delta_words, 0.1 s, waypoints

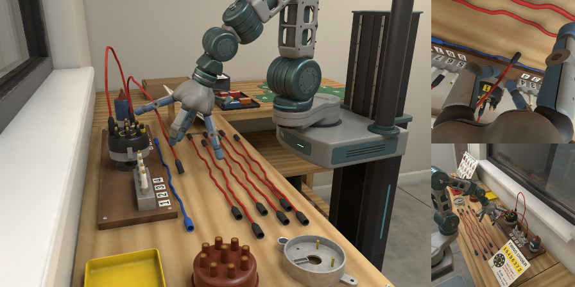R -108 328 901, -45 89 -3, -22 -14 -96, 24, tips 0 -23 158, 122 0 140, 0 21 157, -122 0 140. Base. Camera 1283, -1 36 93, 100 2 0

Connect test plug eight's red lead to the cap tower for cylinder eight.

R left 1 up 1 ccw 1 open 4t500499500i502500499m500504500r499500499 B500500500
